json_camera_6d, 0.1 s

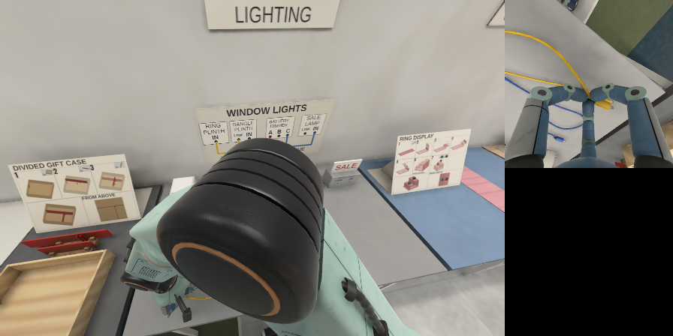R -217 387 525, -1 73 68, -97 16 -19, 5, tips 0 -11 132, 10 5 132, -10 4 133. Base. Head -9 43. Camera 705, 0 -73 -68
{"arm": {"position": [-0.217, 0.387, 0.525], "rotation": [0.250, 0.663, -0.706, -0.968, 0.163, -0.190], "gripper": 0.005, "thumb": [0.000, -0.011, 0.132], "index": [0.010, 0.005, 0.132], "middle": [-0.010, 0.004, 0.133]}, "base": [0.000, 0.000, 0.000], "head": [-0.163, 0.749]}

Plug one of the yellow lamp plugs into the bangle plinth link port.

{"arm": {"position": [-0.177, 0.361, 0.522], "rotation": [0.017, 0.679, -0.734, -1.000, -0.003, -0.026], "gripper": 0.000, "thumb": [0.000, -0.010, 0.132], "index": [0.007, 0.004, 0.131], "middle": [-0.006, 0.003, 0.131]}, "base": [0.000, 0.000, 0.000], "head": [-0.164, 0.748]}
